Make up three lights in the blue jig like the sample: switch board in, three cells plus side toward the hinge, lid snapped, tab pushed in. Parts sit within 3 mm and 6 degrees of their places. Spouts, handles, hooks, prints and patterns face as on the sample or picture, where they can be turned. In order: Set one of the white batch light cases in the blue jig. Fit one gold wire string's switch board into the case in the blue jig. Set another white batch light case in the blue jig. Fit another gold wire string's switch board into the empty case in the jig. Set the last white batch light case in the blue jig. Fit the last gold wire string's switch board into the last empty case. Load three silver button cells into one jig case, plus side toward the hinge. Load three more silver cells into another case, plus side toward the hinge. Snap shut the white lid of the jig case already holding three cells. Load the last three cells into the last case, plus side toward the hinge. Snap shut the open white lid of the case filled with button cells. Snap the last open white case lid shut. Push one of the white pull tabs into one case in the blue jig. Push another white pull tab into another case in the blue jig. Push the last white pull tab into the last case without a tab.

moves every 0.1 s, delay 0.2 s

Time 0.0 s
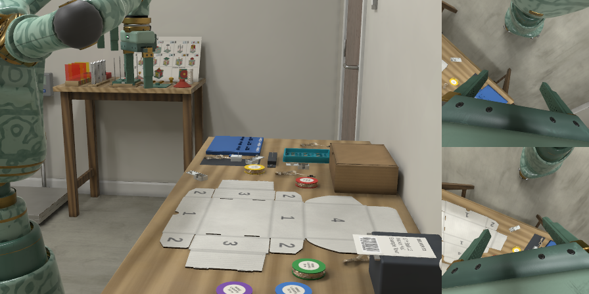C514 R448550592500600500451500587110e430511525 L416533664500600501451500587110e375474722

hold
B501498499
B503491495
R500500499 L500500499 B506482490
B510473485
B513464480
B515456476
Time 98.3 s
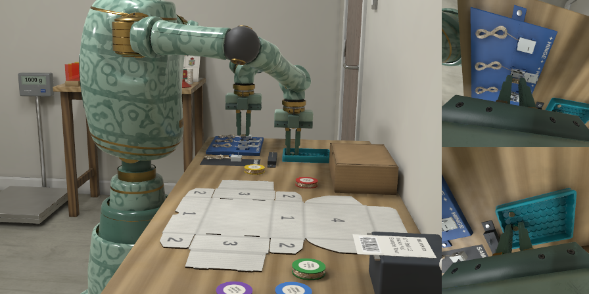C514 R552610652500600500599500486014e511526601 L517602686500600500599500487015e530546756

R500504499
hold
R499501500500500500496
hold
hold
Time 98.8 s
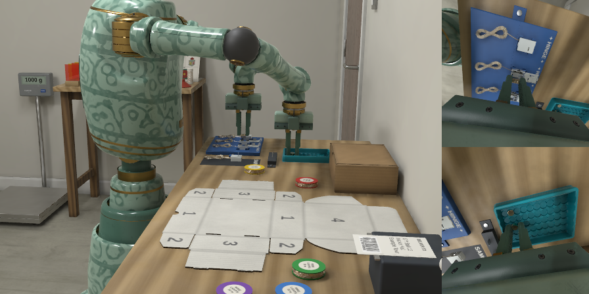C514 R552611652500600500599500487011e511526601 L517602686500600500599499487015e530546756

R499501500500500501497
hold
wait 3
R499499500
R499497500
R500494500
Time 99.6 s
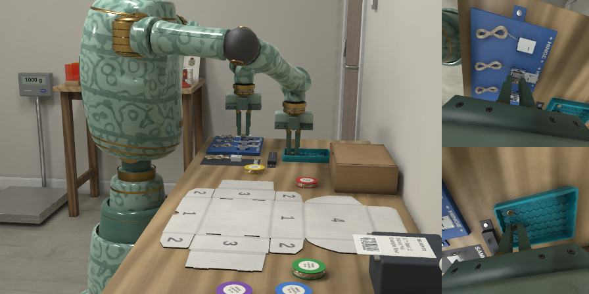C514 R552611652500600500599500487011e511526601 L517602686500600500599500487015e530546756

R500494501
R500496505
R501498511
R502499516
R501500519
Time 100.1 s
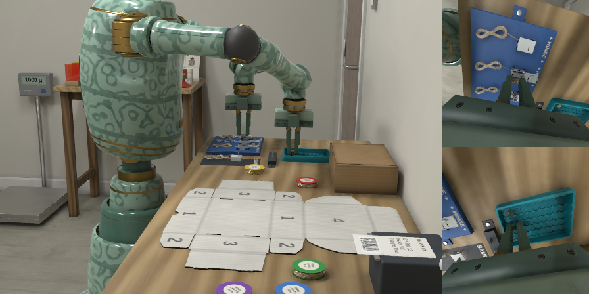C514 R553609654499600500599501487011e512526602 L517602686500600500599500487015e530546756

R500501514
R500501505
R500501500
R500501500
hold
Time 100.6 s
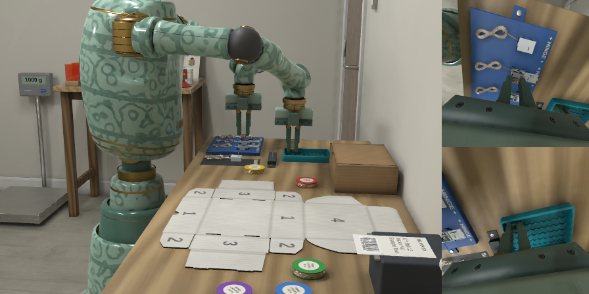C514 R553610659499600500599501487011e513526606 L517602686500600500599500487015e530546756

R499500500500500499503
hold
hold
R499500498
R499500496
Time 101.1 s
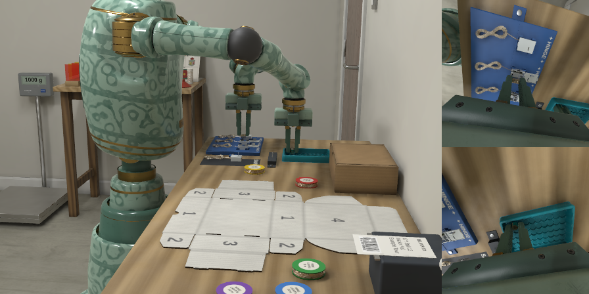C514 R553610659500600500599500487014e513527606 L517602686500600500599500487015e530546756

R499502496
R500504498
R500504499
hold
R499501500500500500495
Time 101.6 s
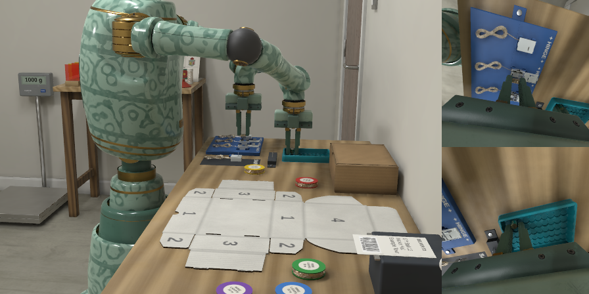C514 R553611658500600500599500486014e513527605 L517602686500600500599499487015e530546756

hold
hold
R500501500500500501497
R499497500
R499489500
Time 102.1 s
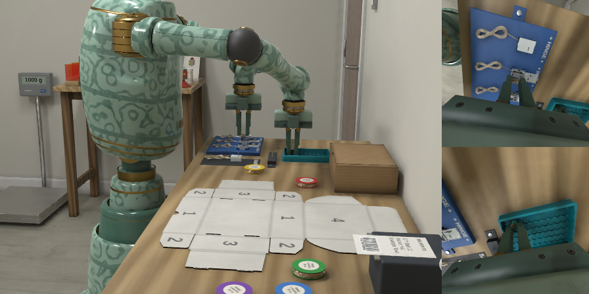C514 R553611658500600500599500486011e513527605 L517602686500600500599500487015e530546756

R500481500
R500479500
R499484500
R499492500
hold
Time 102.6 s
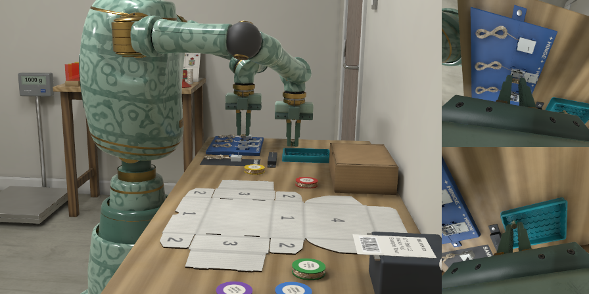C514 R553603658500600500599500486011e513522604 L517602686500600500599500487015e530546756

hold
hold
R496490496 L500501500
R491480490 L500502500
R480475479 L500505500e498507500
R470476468499500500500 L500508500501500500500e497509500
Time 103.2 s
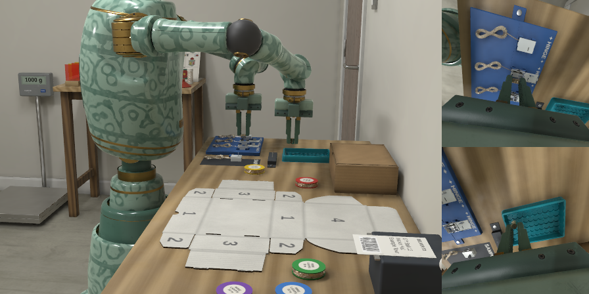C514 R552600657500600500599500486011e511519601 L517603686500600500599500487015e529547756

R464484461 L499509500
R461493459 L499507500
R460498458e467492460 L499505500
R461499458 L500502500
R461499458
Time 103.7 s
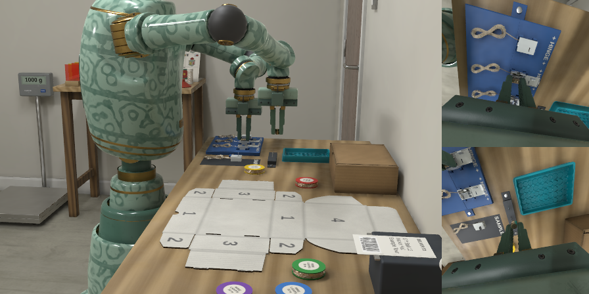C514 R535592639501600500599499487011e497512579 L517607686500600501599500487015e528550756

R461499459 L500500500500500500510
R465498462 L500500500500500500505
R470499468
R480500479
R490500490 L499500501
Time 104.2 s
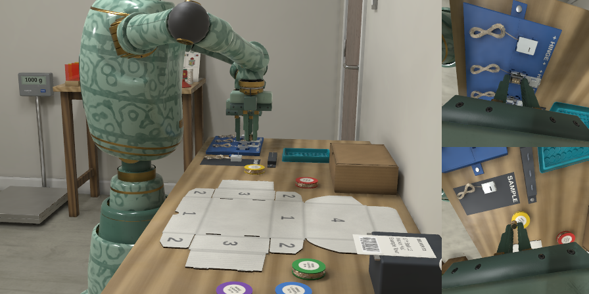C514 R516591618500600500599500486011e474512562 L518607686500600501599500487020e528550756

L499499501
L499497501
L500496500
L500496500
hold
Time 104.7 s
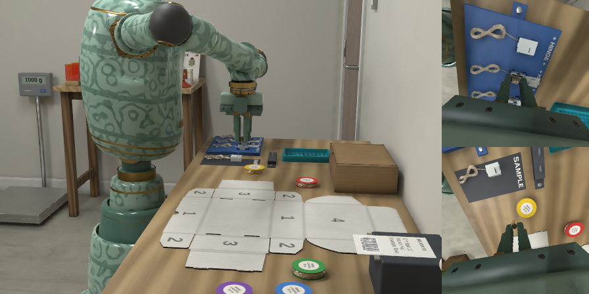C514 R512591614500600500599500486011e471512560 L517606686500600501599500487020e528550756

L500499500500500500480
hold
hold
L499499500
hold
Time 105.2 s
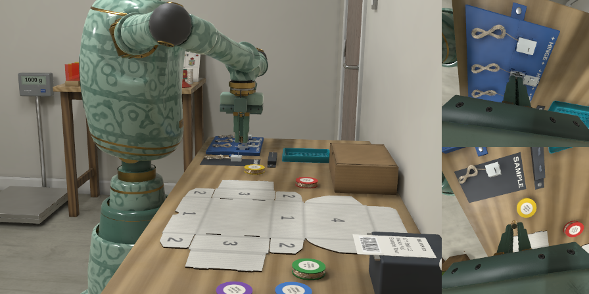C514 R512591614500600500599500486011e471512560 L518605686500600501599500487000e529549756

L499501500
L500504500
L500505500
L500504500
hold
L500500501
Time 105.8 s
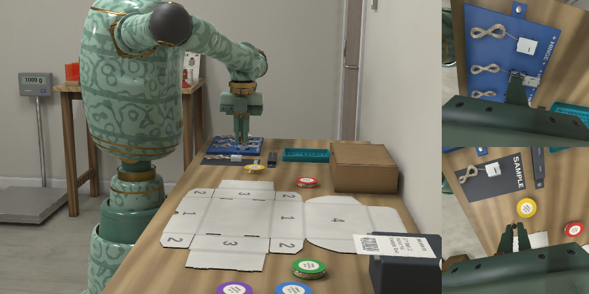C514 R512591614500600500599500486011e471512560 L517607686500600501599500487000e528550756

L500489501500498500500
L501478501500495501500
R499499500 L504478500501487504500
L508485499502479507500
L510492499503473508500
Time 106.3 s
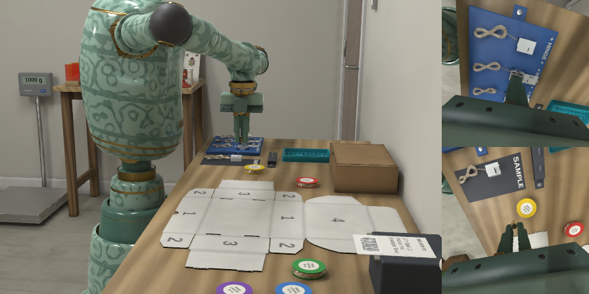C514 R512591614500600500599500486011e471512560 L518601686499600500600501492000e530544756

L511497499505470508500e502493498
L511499499506469509500
L511499499506470509500
L512499499507470508500
L512500499508470508500
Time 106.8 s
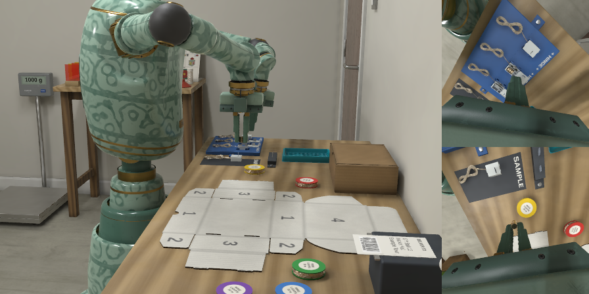C514 R512591614500600500599500486011e471512560 L524598685483598503589514543000e532539755

L512500499510471508500
L511499499511471508500
L511499499511471507500
L511501499512472507500
L511507499512475507500
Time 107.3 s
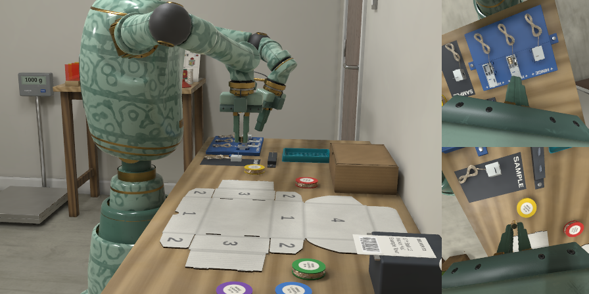C514 R512591614500600500599500486011e471512560 L530598685465594506550513585000e533534750

L509513499511478506500
L506512499507485503500
L502507500503493501500
L500503501501498500500
hold
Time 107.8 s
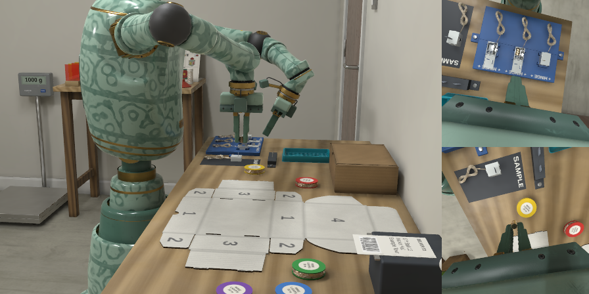C514 R512591614500600500599500486011e471512560 L535603684454588507514500599000e532535744

hold
hold
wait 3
L500502500
L500505500501500500500
L498509500
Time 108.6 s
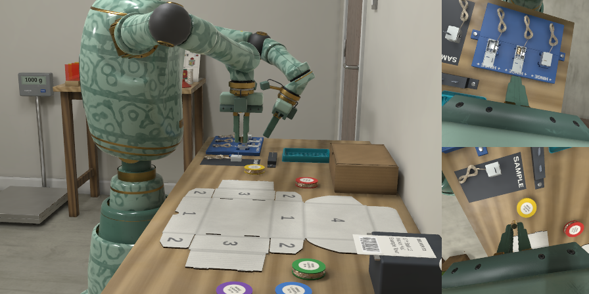C514 R512591614500600500599500486011e471512560 L535604685454588507513499599000e532535744

L495512501
L493512501
L494510502
L496505501
hold
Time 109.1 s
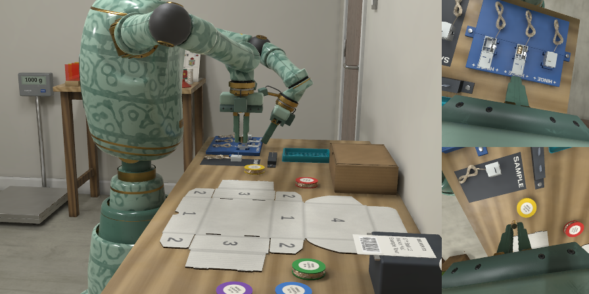C514 R512591614500600500599500486011e471512560 L532609685454588508513498599000e532539744

L499499500
L498497501
L498494501
L498491500
L497490500
